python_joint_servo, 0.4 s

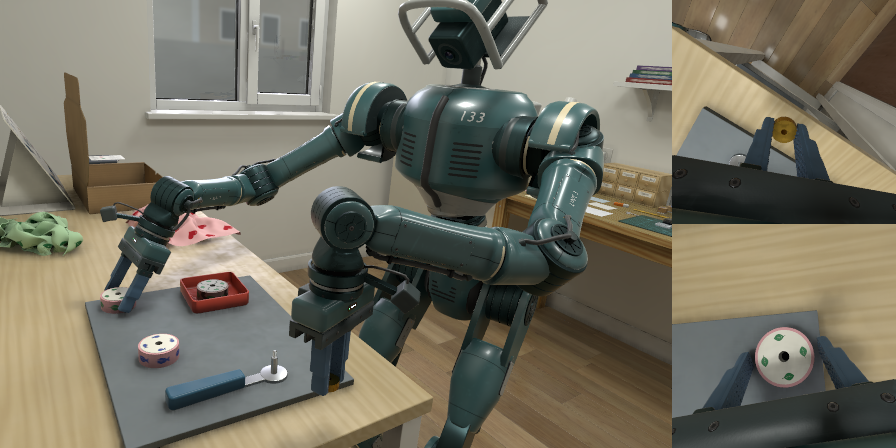R joints 43 39 -38 80 -144 73 32, 619 -340 833, 50 -9 -86, -17 -99 1, 74. L joints 68 16 -52 61 -125 104 130, 590 151 900, 1 0 -100, 99 12 1, 24. Torso joints 373. Base. Camera 1001 489 1272, -73 -61 -31, -66 75 8
right.servo_j([0.752, 0.679, -0.655, 1.395, -2.509, 1.279, 0.553])
right.gripper.move(0.074)
left.servo_j([1.181, 0.279, -0.913, 1.068, -2.181, 1.815, 2.270])
left.gripper.move(0.024)
torso.move(0.373)
base.move(0.000, 0.000, 0.000)

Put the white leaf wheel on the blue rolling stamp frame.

right.gripper.move(0.049)
left.gripper.move(0.000)
